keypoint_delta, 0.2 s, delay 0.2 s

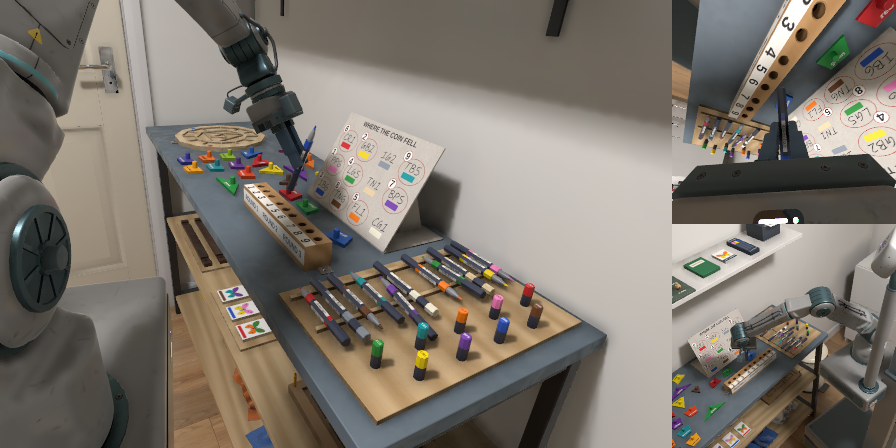R -54 242 775, 47 87 -17, 35 -1 94, 12. Base. Camera 391, 3 43 90, 100 -7 0

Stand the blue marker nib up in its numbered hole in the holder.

R429517542560461519545461498 B500500500
